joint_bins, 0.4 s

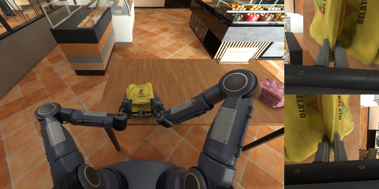R joints 8 49 26 128 -164 56 50, 521 -57 907, 85 25 -46, 47 2 88, 7. L joints 37 77 64 130 -160 79 10, 514 72 908, 87 -15 -46, -47 -3 -88, 7. Torso joints 502. Base. Head 0 49. Camera 51 1 1513, 66 0 -75, 0 -100 0

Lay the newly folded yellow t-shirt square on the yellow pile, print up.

164 151 168 130 128 147 89 13 129 131 123 131 119 129 130 10 128 128 128 128 128 128
